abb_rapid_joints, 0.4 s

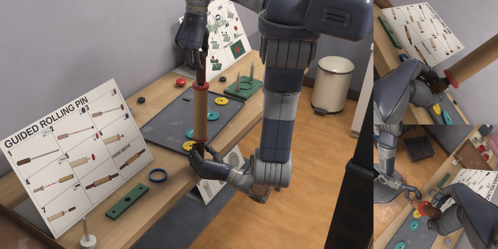R joints -80 91 77 77 -76 -104 -95, 386 103 381, 8 -41 -91, -18 89 -41, 34, tips 14 23 124, 24 71 125, 6 71 125, -10 42 58, -22 40 52. L joints -61 -4 3 37 66 87 59, 387 100 65, 88 -45 14, -44 -89 -11, 20, tips 15 -28 124, 21 -64 126, 4 -62 125, -12 -61 121, -28 -58 109. Torso joints 749. Base. Camera -273 969 904, 52 -64 -57, -77 -64 0
T_ROB_R: MoveAbsJ [-80.4,91.2,77.4,76.9,-75.5,-104.2,-94.9], vmax, fine, tool0;
T_ROB_R: g_MoveTo 33.6;
T_ROB_R: Set_thumb [14.4,22.6,124.2];
T_ROB_R: Set_index [24.3,71.5,125.3];
T_ROB_R: Set_middle [6.2,71.0,125.1];
T_ROB_R: Set_ring [-9.9,41.9,57.8];
T_ROB_R: Set_little [-21.8,40.5,52.3];
T_ROB_L: MoveAbsJ [-61.3,-3.7,3.3,36.8,66.4,86.9,59.2], vmax, fine, tool0;
T_ROB_L: g_MoveTo 19.6;
T_ROB_L: Set_thumb [15.4,-28.5,124.4];
T_ROB_L: Set_index [21.4,-63.9,125.9];
T_ROB_L: Set_middle [4.0,-62.4,125.0];
T_ROB_L: Set_ring [-12.2,-60.6,121.4];
T_ROB_L: Set_little [-27.9,-58.5,108.5];
Set_torso [748.6];
Set_base [0.0,0.0,0.0];

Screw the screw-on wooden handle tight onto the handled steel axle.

T_ROB_R: MoveAbsJ [-79.6,92.2,78.6,72.4,-80.5,-111.7,-139.4], vmax, fine, tool0;
T_ROB_R: g_MoveTo 33.7;
T_ROB_R: Set_thumb [14.2,23.4,124.2];
T_ROB_R: Set_index [24.3,70.7,125.3];
T_ROB_R: Set_middle [6.2,72.0,125.0];
T_ROB_R: Set_ring [-9.9,42.0,59.5];
T_ROB_R: Set_little [-22.0,40.8,53.8];
T_ROB_L: MoveAbsJ [-61.2,-3.8,3.3,36.5,66.6,86.5,59.2], vmax, fine, tool0;
T_ROB_L: g_MoveTo 4.5;
T_ROB_L: Set_thumb [11.4,-58.5,112.4];
T_ROB_L: Set_index [20.3,-45.7,119.7];
T_ROB_L: Set_middle [4.1,-56.4,122.4];
T_ROB_L: Set_ring [-11.8,-56.1,119.8];
T_ROB_L: Set_little [-27.5,-56.3,108.4];
Set_base [0.1,0.0,0.0];
